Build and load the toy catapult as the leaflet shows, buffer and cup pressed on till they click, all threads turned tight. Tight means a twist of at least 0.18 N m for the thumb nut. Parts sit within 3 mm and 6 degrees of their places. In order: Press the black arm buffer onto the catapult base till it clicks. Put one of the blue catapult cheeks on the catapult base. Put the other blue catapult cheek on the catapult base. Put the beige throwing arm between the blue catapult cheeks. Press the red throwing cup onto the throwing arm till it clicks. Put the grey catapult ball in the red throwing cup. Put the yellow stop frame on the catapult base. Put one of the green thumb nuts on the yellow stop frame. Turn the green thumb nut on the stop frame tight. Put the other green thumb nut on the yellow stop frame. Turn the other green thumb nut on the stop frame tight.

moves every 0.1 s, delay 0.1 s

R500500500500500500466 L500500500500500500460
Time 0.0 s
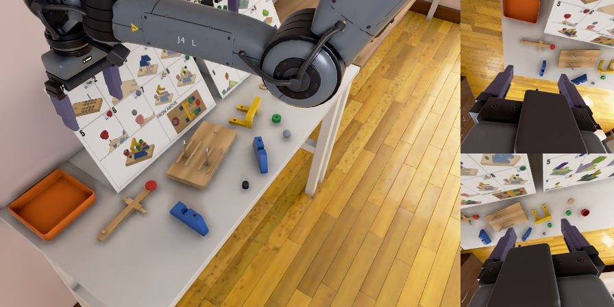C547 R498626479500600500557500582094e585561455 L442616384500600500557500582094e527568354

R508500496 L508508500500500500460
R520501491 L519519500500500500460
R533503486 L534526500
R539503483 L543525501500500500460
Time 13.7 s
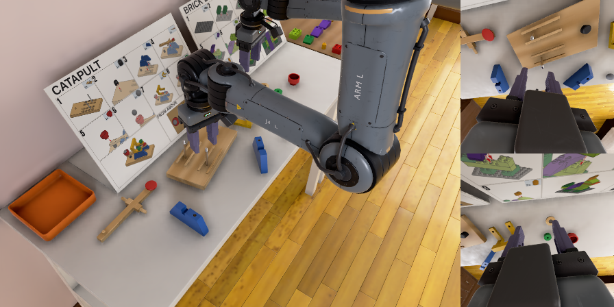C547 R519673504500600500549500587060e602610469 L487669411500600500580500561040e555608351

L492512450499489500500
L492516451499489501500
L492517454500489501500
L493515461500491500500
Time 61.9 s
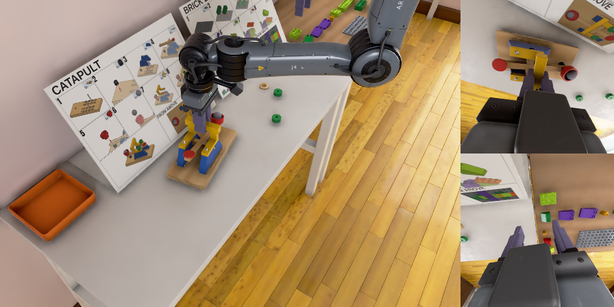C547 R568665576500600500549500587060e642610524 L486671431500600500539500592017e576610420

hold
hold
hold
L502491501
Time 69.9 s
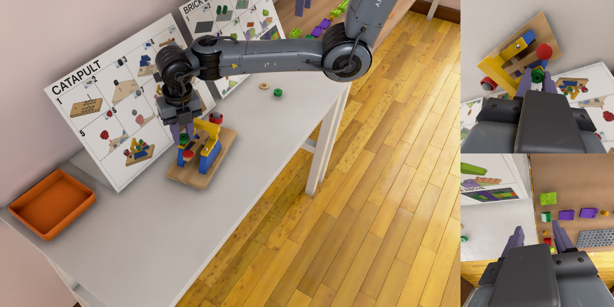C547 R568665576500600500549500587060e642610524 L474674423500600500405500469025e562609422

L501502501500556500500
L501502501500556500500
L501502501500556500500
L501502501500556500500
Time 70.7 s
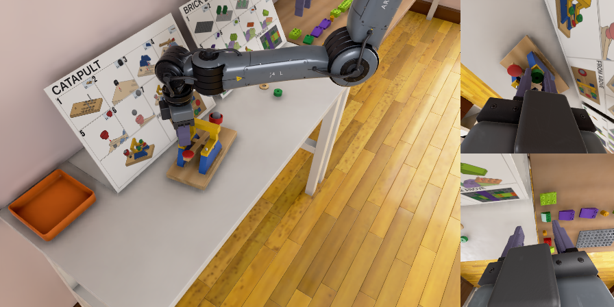C547 R568665576500600500549500587060e642610524 L474674423500600500483500598025e564609419

L501502500500556500500
L501502500500556500500
L501502500500556500500
L501502499500556500500
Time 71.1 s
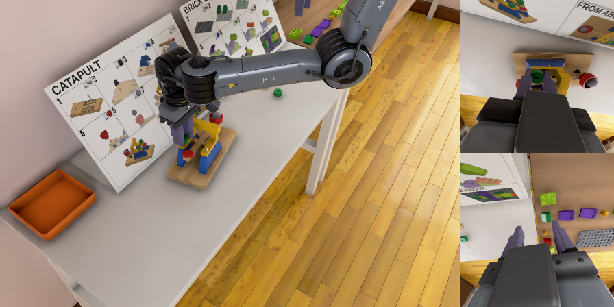C547 R568665576500600500549500587060e642610524 L474674423500600500563500578025e559608416

L500502499500556500500
L500502499500556500500
L500502499500556500500e486494481
L500502499499556500500e493496488
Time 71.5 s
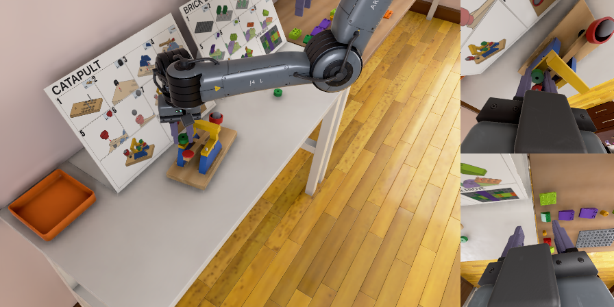C547 R568665576500600500549500587060e642610524 L474674423500600500600500503025e553606410

L500502499499555500500e498499495
L500502499500555500500e500500497
L500502499500556500500e499499495
L500502500500556501500e500499496
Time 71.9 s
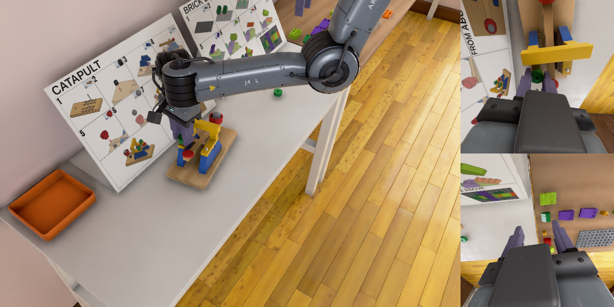C547 R568665576500600500549500587060e642610524 L474674423500600500568500427025e551605408

L500502500500556501500e501500497
L500502500500556500500e501500498
L500502500500552500500e500499496
L500502500500532501500
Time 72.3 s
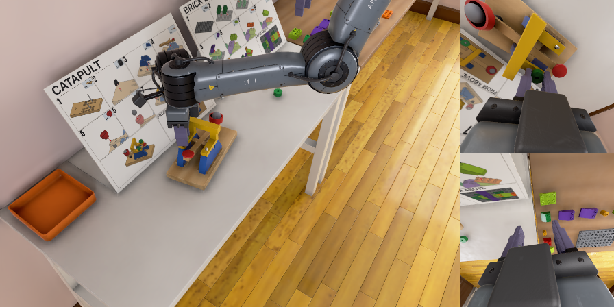C547 R568665576500600500549500587060e642610524 L474674423500600500500500400025e550605408

Le501500497
L500502500500502500500
hold
L500502500500500500510
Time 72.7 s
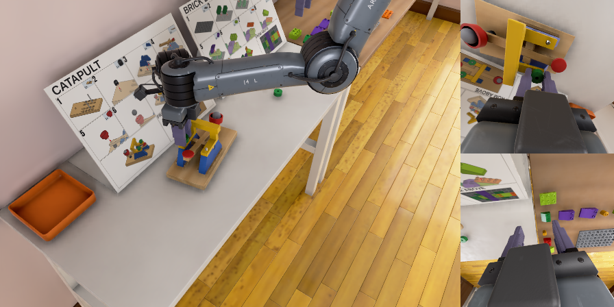C547 R568665576500600500549500587060e642610524 L474674423500600500472500404025e550605407

L500502500500500500509
hold
hold
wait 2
L500500499500496500500
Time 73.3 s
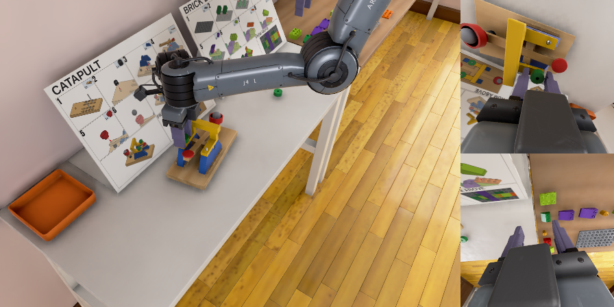C547 R568665576500600500549500587060e642610524 L474675424500600500472500404034e550605407

L500500500500475500500
L501500501500453500500
L501500501500444500500
L501500500499443500500
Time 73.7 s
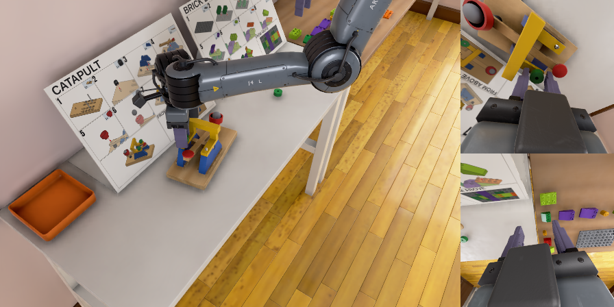C547 R568665576500600500549500587060e642610524 L474675423500600501510500400034e553606411

L500499499499443500500
L500499499500442501500
L500500500499443500500
L500500501499443500500
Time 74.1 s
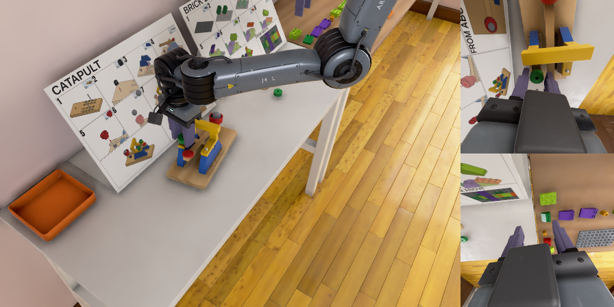C547 R568665576500600500549500587060e642610524 L474674423500600501577500437034e560608416

L499500500500443501500
L500500500500443500500
L500500500499443500500
L499500500499443500500
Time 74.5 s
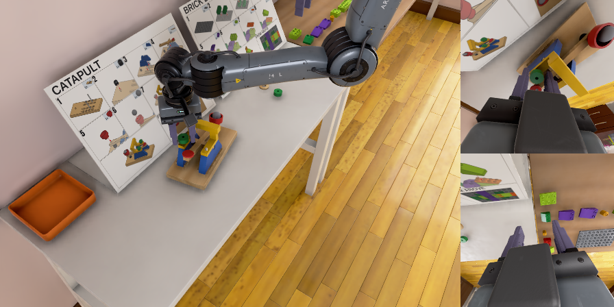C547 R568665576500600500549500587060e642610524 L474674423500600501595499532034e563609419

L500500500500443500500
L500499501500443500500
L500500500500442500500
L500500500500442500500
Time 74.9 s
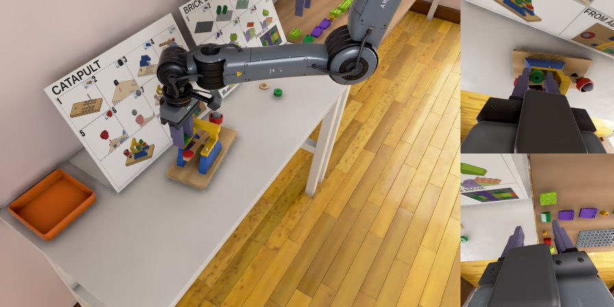C547 R568665576500600500549500587060e642610524 L474674424500600500535499594034e564609421

L500500500499443500500
L500500500499443500500e490498506
L500500499500443500500
L499499500500443500500
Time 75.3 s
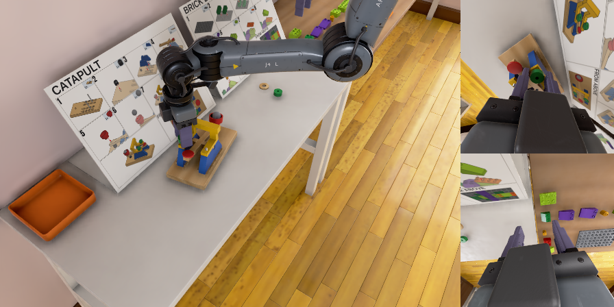C547 R568665576500600500549500587060e642610524 L474674423500600500458500591034e562609423

L500500500500443499500
L500500500500443499500
L500500500499443500500
L500500500499442500500
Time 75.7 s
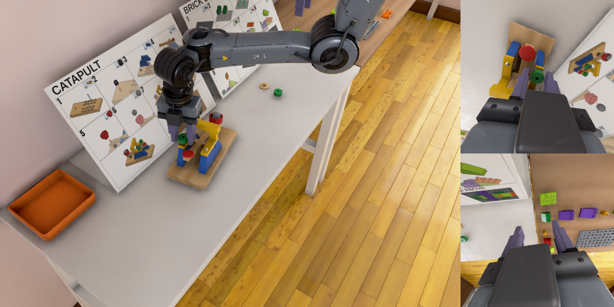C547 R568665576500600500549500587060e642610524 L474674423500600501401500513034e556607428

L500500500500442499500e491496509
L500500501500443499500e499499499
L501500498499443500500e500500499
L500500500500447500488e499500501
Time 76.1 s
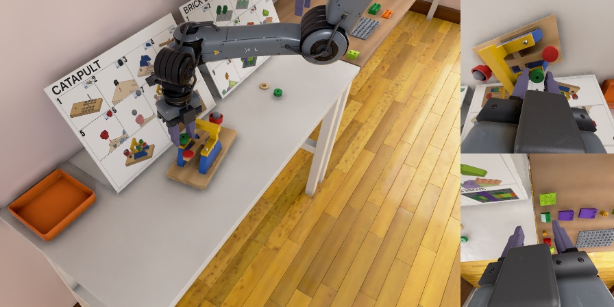C547 R568665576500600500549500587060e642610524 L474674424500600501421500439034e552605432

L499500501500467500500
L500500500
L501500500500499500500
hold
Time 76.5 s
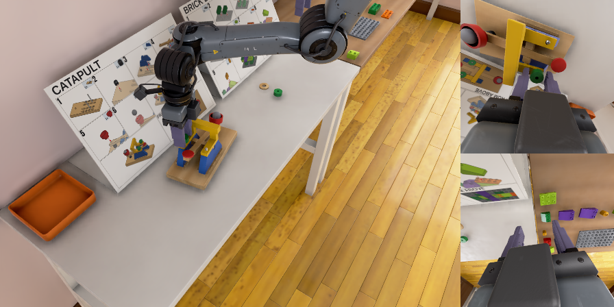C547 R568665576500600500549500587060e642610524 L474674423500600500472500404034e552605433

hold
L500500500500504500500
L500501500500525500495
L500501500500547500500
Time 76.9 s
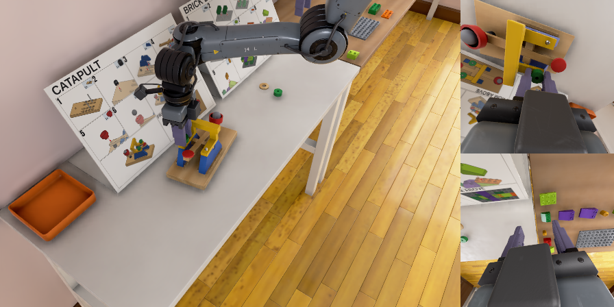C547 R568665576500600500549500587060e642610524 L474674423500600500469500405026e552605433

L500501500500556500500
L500501500500558500500
L500501500500559500500
L500501500500559500500
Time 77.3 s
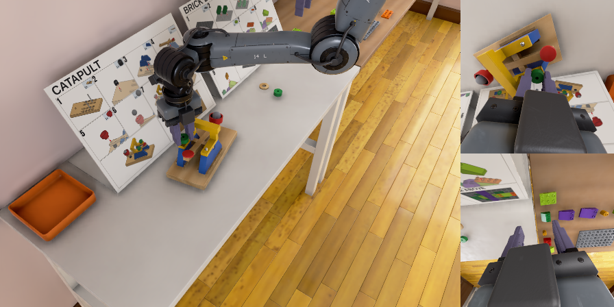C547 R568665576500600500549500587060e642610524 L474674423500600500411500455025e558608426

L500501500500559500500
L500501500500558500500
L500501500500558500500
L500501500500559500500
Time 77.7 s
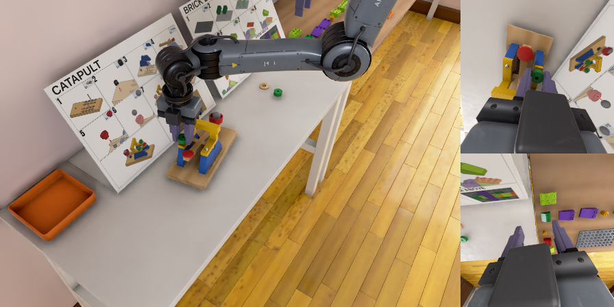C547 R568665576500600500549500587060e642610524 L474674423500600500405500532025e563609423

L500501500500559500500
L500501500500558500500
L500501500500558500500
L500501500500558500500
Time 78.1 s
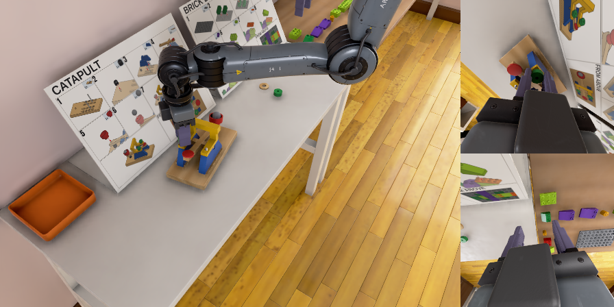C547 R568665576500600500549500587060e642610524 L474674423500600500477500597025e564609421

L500501500500558500500
L500501500500558500500
L500501500500558500500
L500501500500558500500
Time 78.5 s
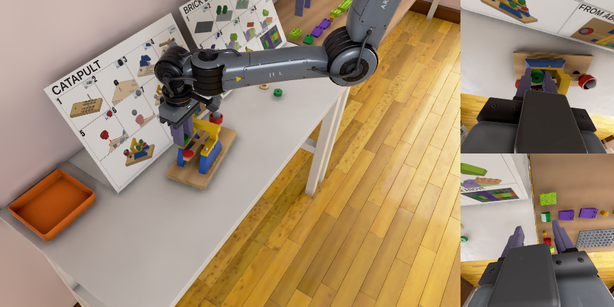C547 R568665576500600500549500587060e642610524 L474674423500600500561500579025e563609419

L500502500500558500500e487497490
L500502500500558500500
L500502500500558500500
L500502500500558500500
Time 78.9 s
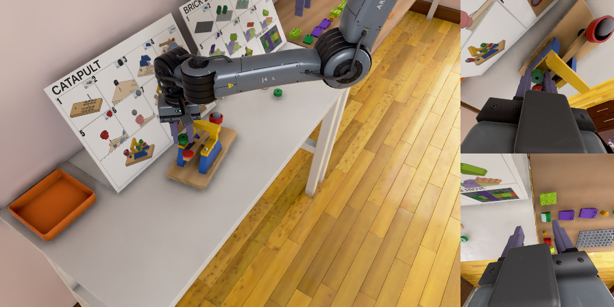C547 R568665576500600500549500587060e642610524 L474674424500600500600500501025e558608415

L500502500500557500500
L500502500500557500500e486494480
L500502500500558501500e492496486
L500502499500558500500e497498493
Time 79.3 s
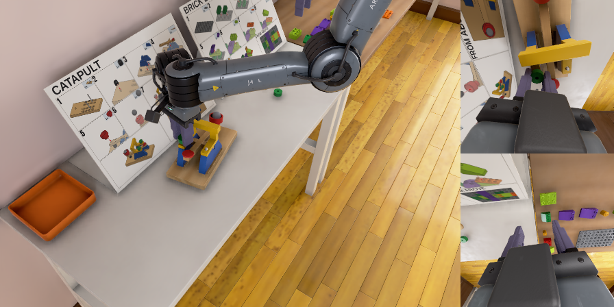C547 R568665576500600500549500587060e642610524 L474674424501600500563500423025e551605409

L500502500500558500500e501500497
L500502500501554500500e500499496
L500502500501533500500
L500502500500511500500
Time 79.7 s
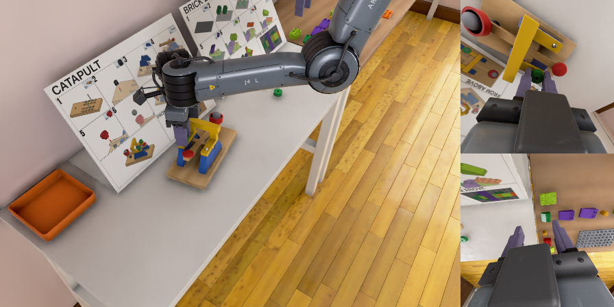C547 R568665576500600500549500587060e642610524 L474674424500600500481500402025e551605407

hold
hold
L500502500500499500510
L500502500500499500509
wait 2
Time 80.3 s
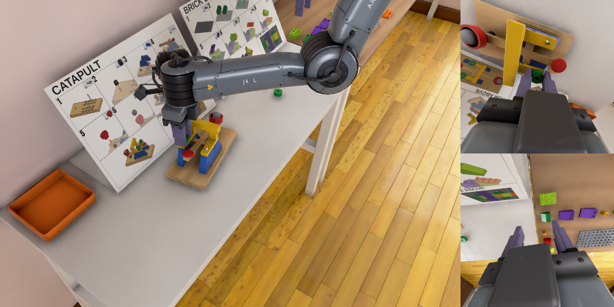C547 R568665576500600500549500587060e642610524 L474674424500600500471500404025e550604407

hold
hold
L500500500500496500500
L500499500500475501500e510506512
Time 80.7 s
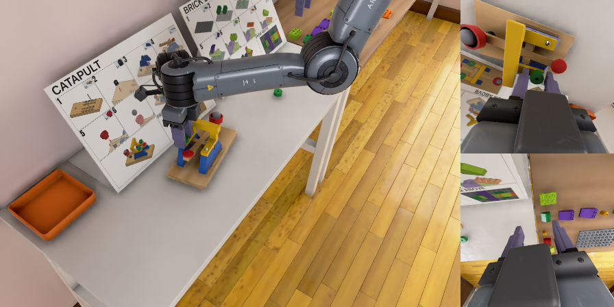C547 R568665576500600500549500587060e642610524 L474675423500600500472500404034e550604406

L500499500500453501500
L501500501500443500500
L499500500500442500500
L499500499500442500500
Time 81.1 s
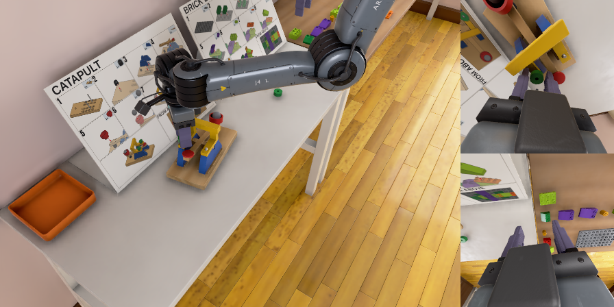C547 R568665576500600500549500587060e642610524 L474675424500600500542500409034e555607413

L500500499499442500500
L501500500499443500500
L500500501500443500500
L499500500500443501500
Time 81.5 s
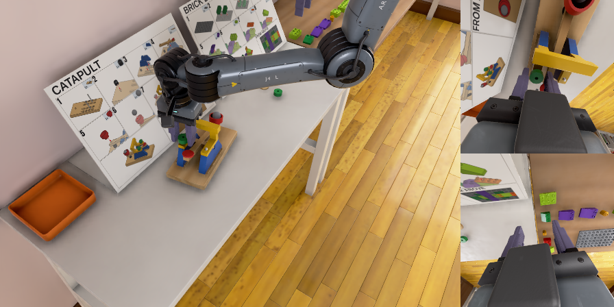C547 R568665576500600500549500587060e642610524 L474675423501600500597500476034e561609417

L500500500499443500500
L501500500499443500500
L500500500500442500500
L500500500500442500500
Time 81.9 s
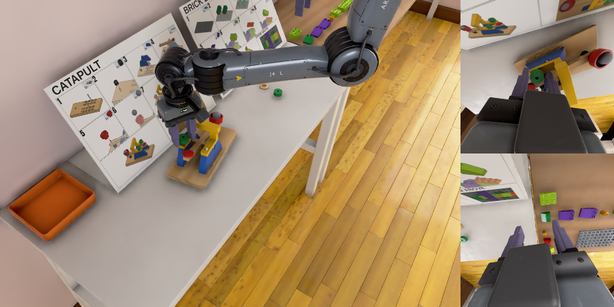C547 R568665576500600500549500587060e642610524 L474675423500600500586500551034e564609419

L499499501499443500500
L499499500499443500500
L499500500500443500500
L500500500500443500500
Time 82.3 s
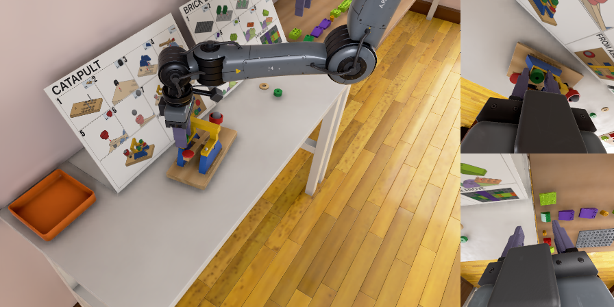C547 R568665576500600500549500587060e642610524 L474674423500600500501500600034e564609421

L500500500500443500500e491497507
L500500499500442500500
L500500500500443500500
L501500500499443499500
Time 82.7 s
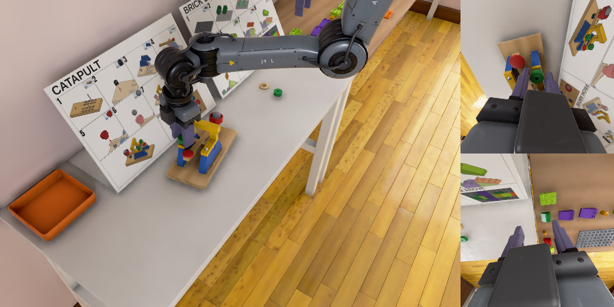C547 R568665576500600500549500587060e642610524 L474674423500600501430499571034e561608425

L500500500499443499500
L499500500500443500500
L500500501500443500500
L501500500500443499500e490495511
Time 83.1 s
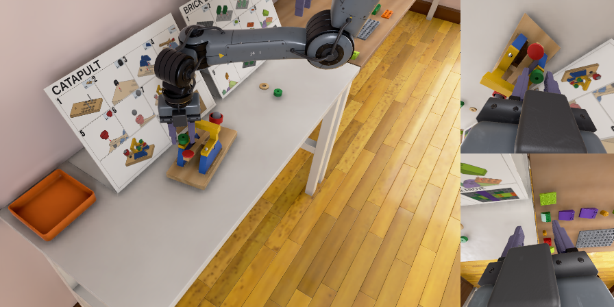C547 R568665576500600500549500587060e642610524 L474674423500600501402500479034e555607430

L500500500500443499500e497499501
L500500499499442499500e498500500
L500500499499446500488e499500500
L500500500500468500500
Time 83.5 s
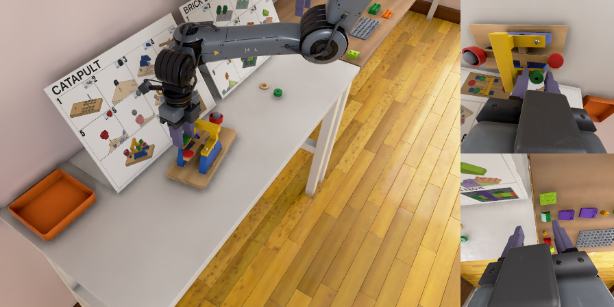C547 R568665576500600500549500587060e642610524 L474674423500600500446501416034e552605433

L501500500500490500500
hold
hold
L500500500500500500500
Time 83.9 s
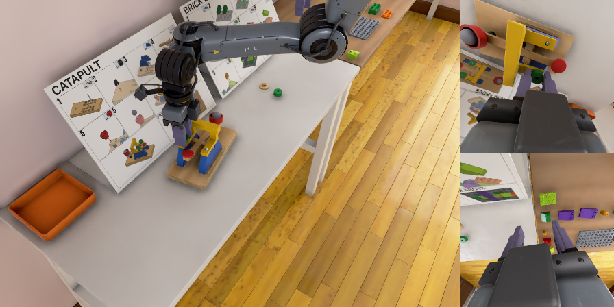C547 R568665576500600500549500587060e642610524 L474674423500600500472500404026e552605434

L500500500500504500500
L499501500500525500495
L499501500500547500500
L500501500500556500500
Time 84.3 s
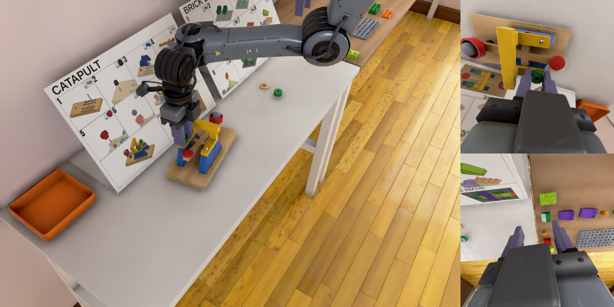C547 R568665576500600500549500587060e642610524 L474674423500600500448500415025e553606432

L500501500500558500500
L500501500500559500500
L500501500500559500500
L500501500500559500500
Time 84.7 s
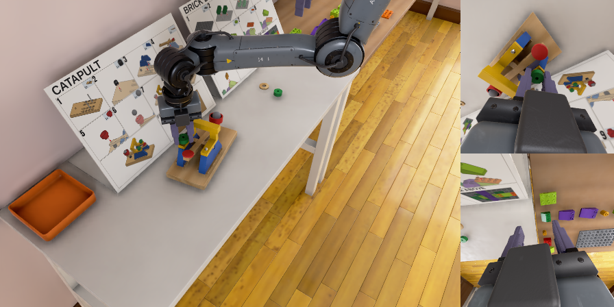C547 R568665576500600500549500587060e642610524 L474674423500600500401500487025e559608425

L500501501500558500500
L501501500500558500500
L501501500500559500500
L501501500500559500500
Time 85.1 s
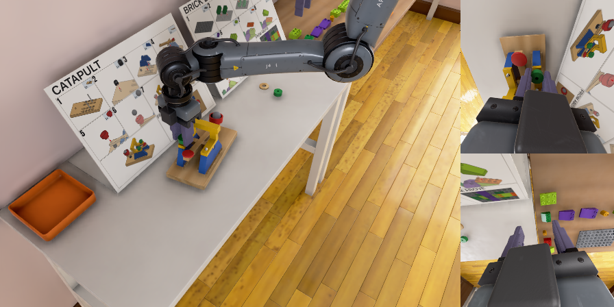C547 R568665576500600500549500587060e642610524 L474674423500600500428500570025e563609422

L501501500500558500500
L501501500500558500500
L501501500500558500500
L501501499500558500500
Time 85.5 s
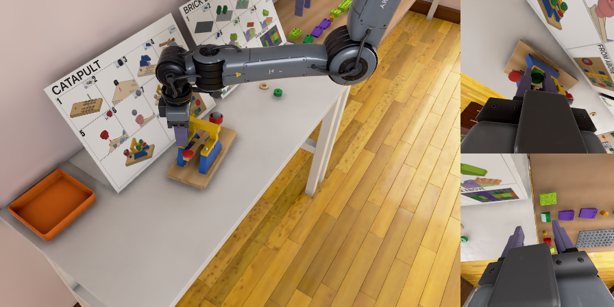C547 R568665576500600500549500587060e642610524 L474674424500600500510500599025e564609420

L501502499500558500500
L501502499500559500500
L501502499500558500500
L501502499500558500500e488497490
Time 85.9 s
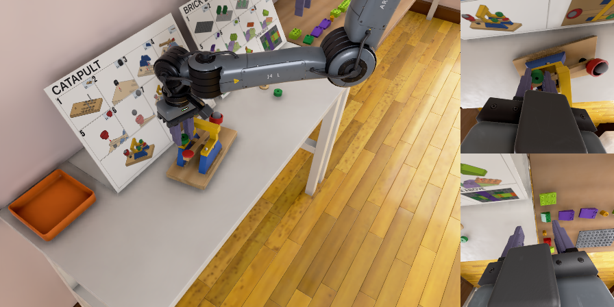C547 R568665576500600500549500587060e642610524 L474674424500600500584500554025e562609418

L501502499500558500500
L501502498500559500500
L500502498500559500500
L500502498500558500500
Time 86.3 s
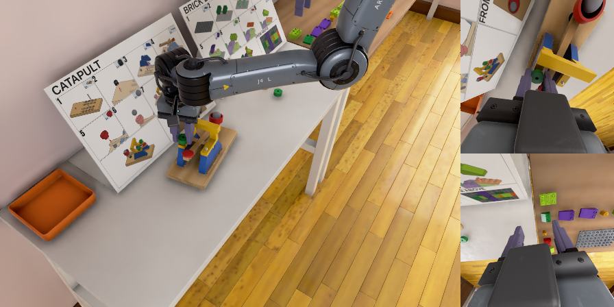C547 R568665576500600500549500587060e642610524 L474674424500600500598500479025e557607414

L500502498500558500500
L500502498500558500500e490495484
L500502499500558501500e498499493
L500502499500558501500e501500496
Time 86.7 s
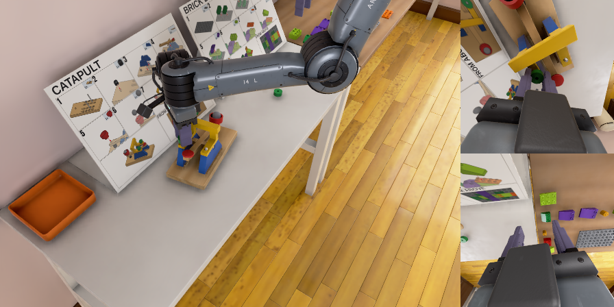C547 R568665576500600500549500587060e642610524 L474674424500600500535500406025e550605407

L500502499500554500500e500499496
L500502499500533500500
L500502499500512500500
hold
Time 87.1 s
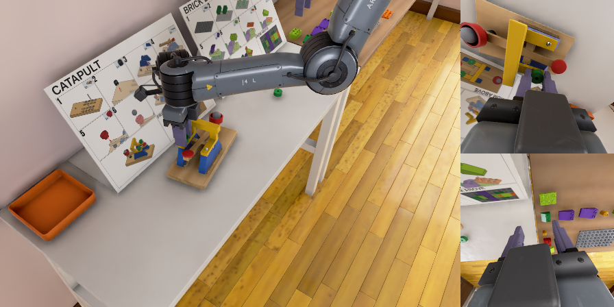C547 R568665576500600500549500587060e642610524 L474674424500600500472500404025e550604406

hold
L500502499500500500510
L500502499500500500509
hold
hold
